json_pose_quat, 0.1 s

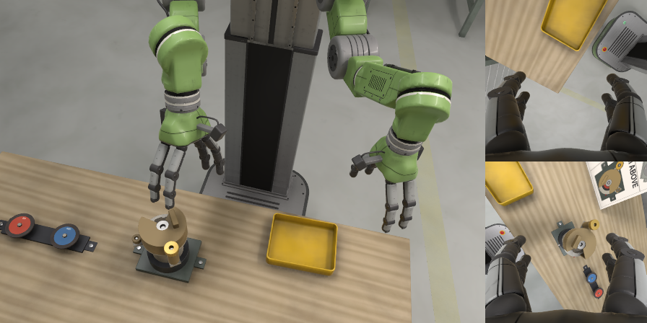R 517 -41 223, 37 13 -92, 87 -39 29, 125, tips 18 -71 147, 18 70 147, -18 70 147, -18 -70 147. L 410 323 164, 8 0 -100, -87 -50 -7, 126, tips 18 71 147, 18 -71 147, -18 -71 147, -18 71 147. Base. Camera 941 148 859, -61 -13 -78, -25 97 3
{"right": {"position": [0.517, -0.041, 0.223], "rotation": [0.050, 0.811, 0.551, 0.192], "gripper": 0.125, "thumb": [0.018, -0.071, 0.147], "index": [0.018, 0.070, 0.147], "middle": [-0.018, 0.070, 0.147], "ring": [-0.018, -0.070, 0.147]}, "left": {"position": [0.410, 0.323, 0.164], "rotation": [0.020, -0.864, 0.501, -0.033], "gripper": 0.126, "thumb": [0.018, 0.071, 0.147], "index": [0.018, -0.071, 0.147], "middle": [-0.018, -0.071, 0.147], "ring": [-0.018, 0.071, 0.147]}, "base": [0.000, 0.000, 0.000]}

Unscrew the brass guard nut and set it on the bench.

{"right": {"position": [0.534, -0.049, 0.225], "rotation": [0.082, 0.732, 0.651, 0.185], "gripper": 0.106, "thumb": [0.018, -0.060, 0.146], "index": [0.018, 0.059, 0.147], "middle": [-0.018, 0.059, 0.147], "ring": [-0.018, -0.059, 0.147]}, "left": {"position": [0.428, 0.325, 0.168], "rotation": [0.080, -0.783, 0.614, -0.054], "gripper": 0.119, "thumb": [0.018, 0.067, 0.147], "index": [0.018, -0.067, 0.147], "middle": [-0.018, -0.067, 0.147], "ring": [-0.018, 0.067, 0.147]}}
